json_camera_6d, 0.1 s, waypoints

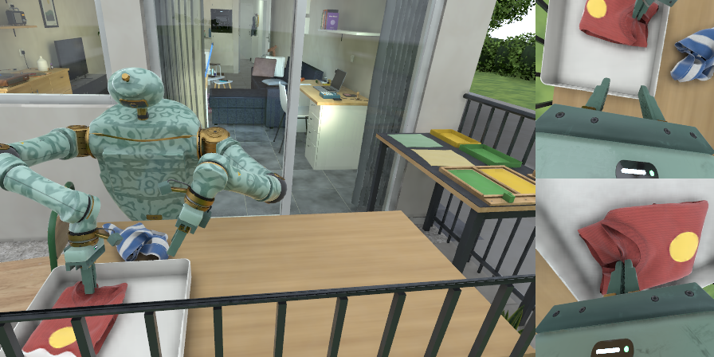R -451 278 837, 2 98 18, 9 18 -98, 3. L -230 163 814, -49 84 23, -9 -31 95, 51. Base. Camera 1461, 4 -90 -43
{"right": {"position": [-0.451, 0.278, 0.837], "rotation": [0.996, -0.037, 0.080, 0.086, 0.182, -0.980], "gripper": 0.003}, "left": {"position": [-0.230, 0.163, 0.814], "rotation": [-0.870, -0.439, -0.226, -0.091, -0.308, 0.947], "gripper": 0.051}, "base": [0.000, 0.000, 0.000]}

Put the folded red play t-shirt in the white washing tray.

{"right": {"position": [-0.450, 0.287, 0.840], "rotation": [0.995, -0.005, 0.096, 0.095, 0.172, -0.980], "gripper": 0.006}, "left": {"position": [-0.230, 0.163, 0.814], "rotation": [-0.872, -0.433, -0.227, -0.094, -0.309, 0.947], "gripper": 0.051}, "base": [0.000, -0.001, 0.000]}
